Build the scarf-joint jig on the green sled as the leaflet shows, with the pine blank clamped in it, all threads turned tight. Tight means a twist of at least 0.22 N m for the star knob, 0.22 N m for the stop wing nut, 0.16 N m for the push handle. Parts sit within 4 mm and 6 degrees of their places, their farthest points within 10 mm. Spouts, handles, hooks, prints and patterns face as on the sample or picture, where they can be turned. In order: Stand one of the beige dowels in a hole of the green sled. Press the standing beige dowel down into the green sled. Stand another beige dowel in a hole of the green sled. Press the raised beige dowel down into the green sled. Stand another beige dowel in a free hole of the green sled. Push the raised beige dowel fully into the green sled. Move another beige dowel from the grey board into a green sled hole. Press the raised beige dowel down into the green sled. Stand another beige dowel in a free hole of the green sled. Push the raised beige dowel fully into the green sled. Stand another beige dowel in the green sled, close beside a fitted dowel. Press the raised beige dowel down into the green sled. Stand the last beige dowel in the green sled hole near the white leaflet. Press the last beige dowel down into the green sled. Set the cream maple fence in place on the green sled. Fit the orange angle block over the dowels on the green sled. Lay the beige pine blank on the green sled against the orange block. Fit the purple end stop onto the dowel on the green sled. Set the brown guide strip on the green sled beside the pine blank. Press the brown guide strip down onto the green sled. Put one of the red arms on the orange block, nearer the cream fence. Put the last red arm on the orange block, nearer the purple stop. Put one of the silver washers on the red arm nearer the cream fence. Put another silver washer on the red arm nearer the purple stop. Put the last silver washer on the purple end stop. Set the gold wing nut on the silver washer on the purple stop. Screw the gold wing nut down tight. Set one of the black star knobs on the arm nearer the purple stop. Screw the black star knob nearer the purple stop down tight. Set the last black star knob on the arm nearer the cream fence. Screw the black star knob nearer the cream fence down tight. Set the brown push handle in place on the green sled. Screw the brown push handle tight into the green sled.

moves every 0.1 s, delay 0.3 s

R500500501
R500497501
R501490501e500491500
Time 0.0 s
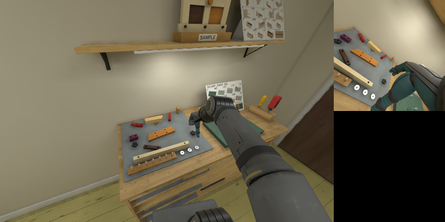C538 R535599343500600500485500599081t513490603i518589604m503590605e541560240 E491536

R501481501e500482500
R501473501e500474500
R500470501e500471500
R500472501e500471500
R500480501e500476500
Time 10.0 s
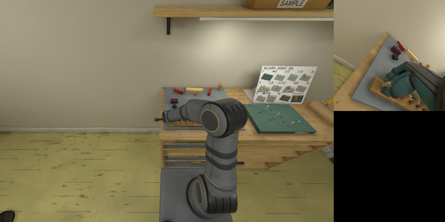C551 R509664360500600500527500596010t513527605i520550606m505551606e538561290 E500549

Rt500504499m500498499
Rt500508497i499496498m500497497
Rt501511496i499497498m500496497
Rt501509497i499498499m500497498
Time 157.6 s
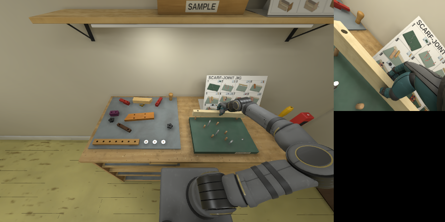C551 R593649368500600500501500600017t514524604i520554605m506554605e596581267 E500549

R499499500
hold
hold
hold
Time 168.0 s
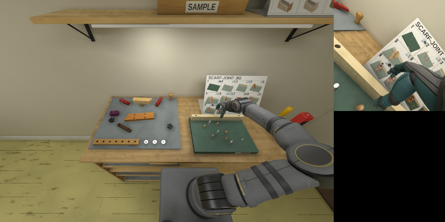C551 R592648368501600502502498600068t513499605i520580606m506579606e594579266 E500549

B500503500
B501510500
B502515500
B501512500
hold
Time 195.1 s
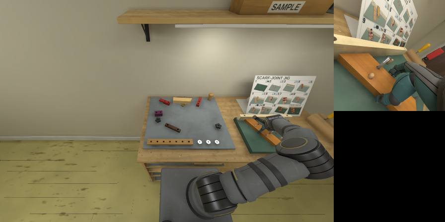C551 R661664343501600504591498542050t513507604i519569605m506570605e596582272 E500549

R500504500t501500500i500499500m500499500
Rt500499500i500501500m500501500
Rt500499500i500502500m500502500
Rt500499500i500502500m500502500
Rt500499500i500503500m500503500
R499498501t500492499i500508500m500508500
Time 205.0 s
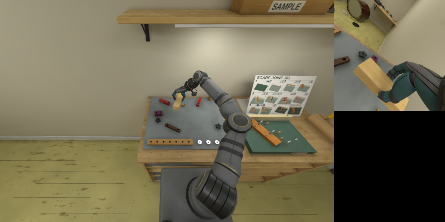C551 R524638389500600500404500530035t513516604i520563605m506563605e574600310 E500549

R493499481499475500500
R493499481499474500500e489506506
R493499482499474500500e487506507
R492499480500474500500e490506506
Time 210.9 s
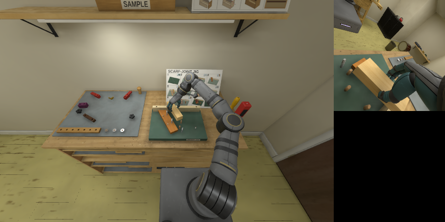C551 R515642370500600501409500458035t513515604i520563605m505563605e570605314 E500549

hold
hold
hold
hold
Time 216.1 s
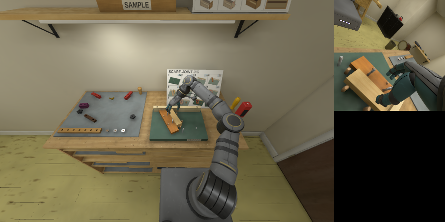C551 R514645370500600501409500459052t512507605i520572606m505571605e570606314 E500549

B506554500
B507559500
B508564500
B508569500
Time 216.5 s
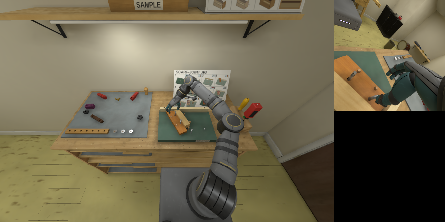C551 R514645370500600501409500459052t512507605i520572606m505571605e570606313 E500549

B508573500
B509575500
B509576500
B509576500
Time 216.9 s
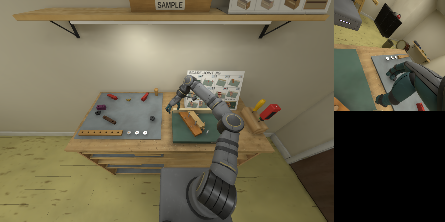C551 R514645370500600501409500459052t512507605i520572606m505571605e570606313 E500549

B509576500
B509575500
B509573500
B508569500
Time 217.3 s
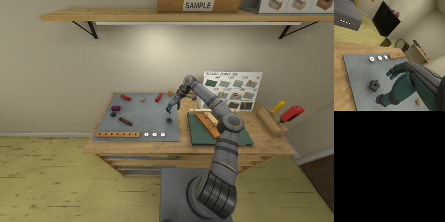C551 R514645370500600501409500459052t512507605i520572606m505571605e571606313 E500549

R501499500 B508565500
B507560500
B506554500
B505547500
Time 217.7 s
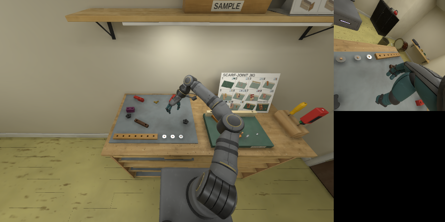C551 R514645370500600501409501459052t512507605i520572606m505571605e571606313 E500549

B505540500
B504533500
B503525500
B502516500
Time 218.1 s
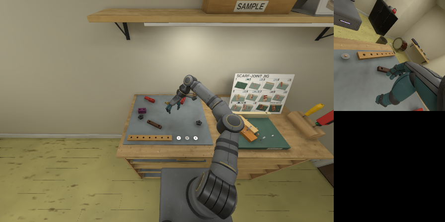C551 R515645370500600501409501459052t512507605i520572606m505571605e571606313 E500549

B501508500
hold
hold
hold
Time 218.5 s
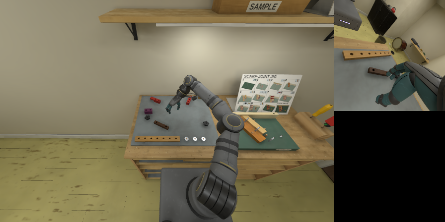C551 R515645370500600501409501459052t512507605i520572606m505571605e572606314 E500549

hold
R493500503500503500500t500501500i500499500m500498500
R486499506500507500500t500502500m500499500
R480499508500513500500t501508500i499497500m500496500
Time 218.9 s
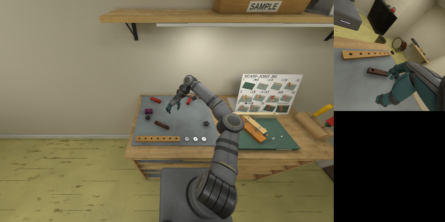C551 R514645370500600501409500459052t512507605i520572606m505571605e571606314 E500549

R478499509500519500500t500501500i499500500m500499500
R478500509500523500500t501506500i500497500m500496500
R480500508500525501500t500498500i500499500m500501500
R481499508500526501500m500501500
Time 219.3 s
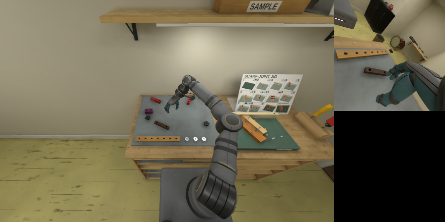C551 R511645372500600501407501465049t512509605i520571606m505570605e569606314 E500549

R482499507500526501500
R482499507500526500500e505492495
R482499507501525500500e503491496
R482500507501525500500e501488496
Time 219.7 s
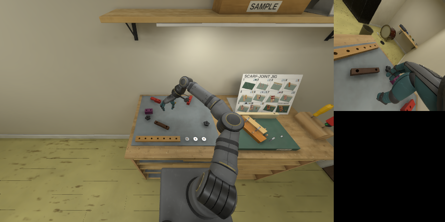C551 R504645374500600500401500490045t513511605i520569606m505569605e570604313 E500549

R482500508501525501500
R482499507500526501500
R482499508500526501500
R482499507500526501500
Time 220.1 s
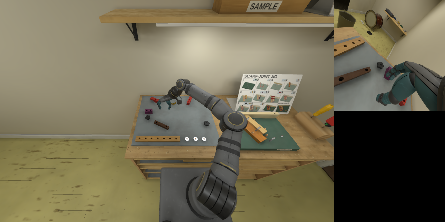C551 R499645377501600500402501518047t513510605i520569606m505569605e571601312 E500549

R482500507500526500500
R483500507501526500500
R482499508501526500500
R483499508501526501500
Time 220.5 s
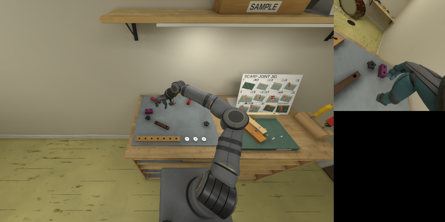C551 R493645379500600500410500544047t513510605i520569606m505569605e569594311 E500549

R482499508500526501500e472479497
R483499507500526501500e470482497
R482499508500526500500
R482499508501526500500
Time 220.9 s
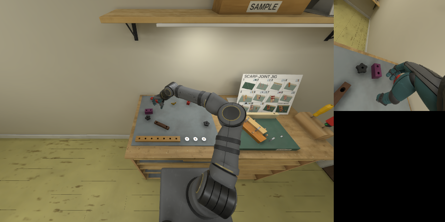C551 R487645382500600500426500568047t513510605i520569606m505569605e562586310 E500549

R482500508501526500500
R483501507501526500500
R483503507500526501500
R480505508500525501500
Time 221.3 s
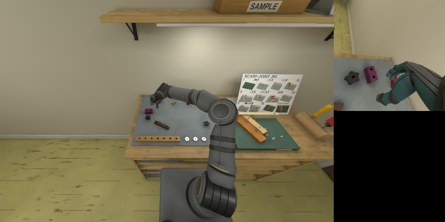C551 R481645384500600500448500586047t513510605i520569606m505569605e552580309 E500549

R478511509500524500500
R477524510501519500500
R477535510501512500500
R484536507501506500500
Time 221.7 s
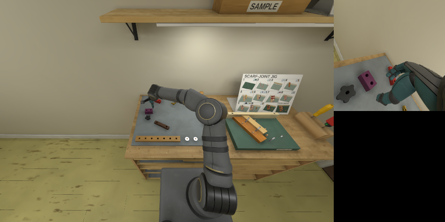C551 R476646386500600500474500597047t513510605i520569606m505569605e540579309 E500549

R491529504e488519508
R497517502
R500509500
hold
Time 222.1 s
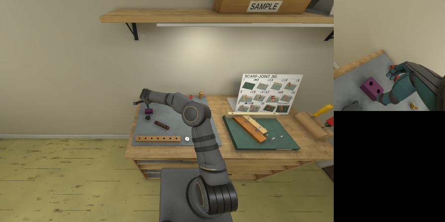C551 R468655389500600500491500600047t513510605i520569606m505569605e530586312 E500549

R501501500
hold
hold
R501507499t500503500i500497500m500497500
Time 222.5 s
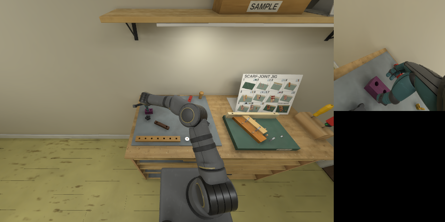C551 R467659390500600500491500600047t513510605i520569606m505569605e528589313 E500549

R502513498499501500500t500502500i500499500m500499500
R502517498t500508499i500496499m500496499
R501515499t500500499i500499500m500499500
R501510499t500506500i500496500m500496500
R501506500t500499500i500499500m500499500
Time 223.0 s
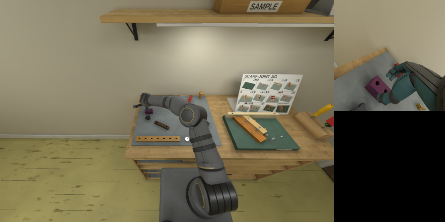C551 R467661390500600500491500600044t513511605i520567606m505568605e528590314 E500549

R501502500m500499500
hold
hold
hold
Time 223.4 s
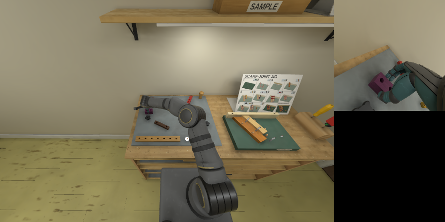C551 R468665389500600500492500600037t513515604i520564605m505565605e528591314 E500549

Rt500504500i500496500m500496500
hold
Rt500504500i500496500m500496500
Rt500504500i500496500m500496500
Rt500504500i500496500m500496500
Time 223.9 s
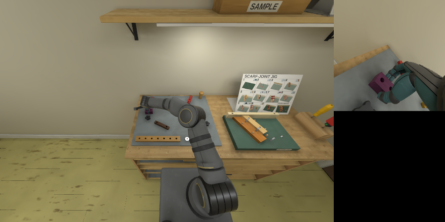C551 R468666389500600500492500600036t513515604i520563605m505563605e527591314 E500549

Rt500499500i500501500m500496500
Rt500505499i500499499m500499499
Rt501512498i500496499m500497499
Rt501518496i499492499m500495498
Rt501515496m500493498
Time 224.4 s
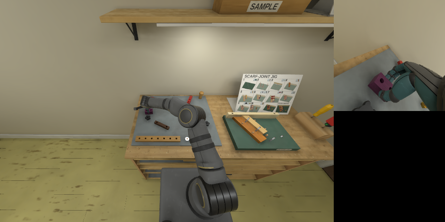C551 R468666389500600500492500600030t513517605i520560605m505559605e527591314 E500549

R501494500t501515496i499491498m500491497
R501485500
R502469499
R503451499m499492498
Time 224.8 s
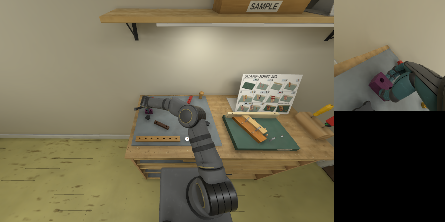C551 R468666389500600500492500600027t513520604i520560605m506560605e527591314 E500549

R512440497e516474489
R524437495500501500500e525468486
R541448492500502500500
R555463489500504500500
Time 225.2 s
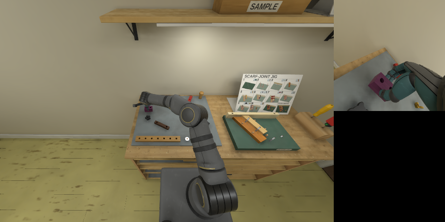C551 R468656389500600500492500600027t513519604i520559605m506559605e528588313 E500549

R565479487500507500500
R571490485500510500500
R573496485499512500500e532471469
R574499484499514500500e528475468
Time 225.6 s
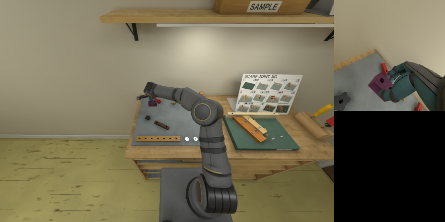C551 R480640387500600500495500600027t513519604i520559605m505559605e537577308 E500549

R574500485499515500500e524478468
R574500485500515499500e518479467
R573500485500515499500e514481467
R573500484500515500500
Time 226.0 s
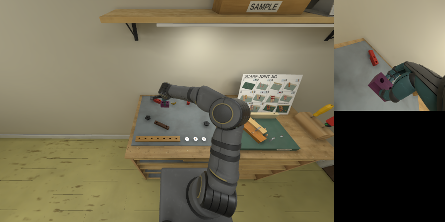C551 R503639382499600500507500600027t513519604i520559605m505559605e548567298 E500549

R573500484499515500500
R573500483499515500500
R573500482499515500500
R572500481500515500500
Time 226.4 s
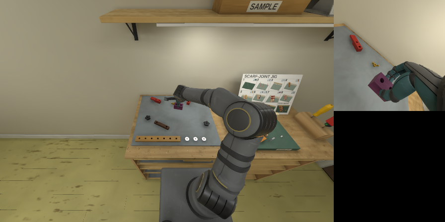C551 R525639377500600501524499597027t513519604i520559605m505559605e553561287 E500549

R572500481500515500500
R571500480500515499500
R572500479500515499500e504496484
R571500479500515500500
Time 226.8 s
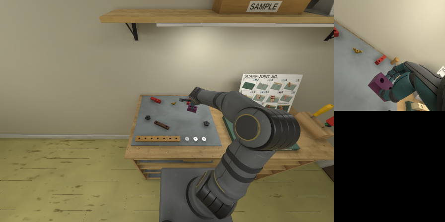C551 R548639371499600500539500592027t513519604i520559605m505559605e554557278 E500549

R571500478499515500500
R571499477499515500500
R570499476500515500500
R570499475500515500500
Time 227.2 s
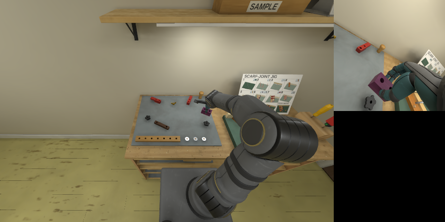C551 R571639365500600501554500584027t513519604i520559605m505559605e555555272 E500549

R570500474500515500500
R570500474500515499500
R569500473500515499500
R569500473500515499500e521506496
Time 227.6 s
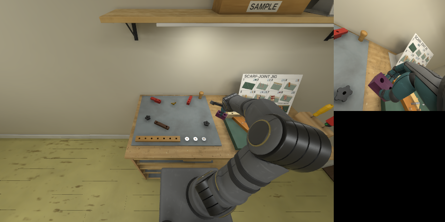C551 R593639357499600500567500575027t513519604i520559605m505559605e557555270 E500549

R568500472500515500500
R569500472500515500500
R569500471500515500500
R568500471500514500500
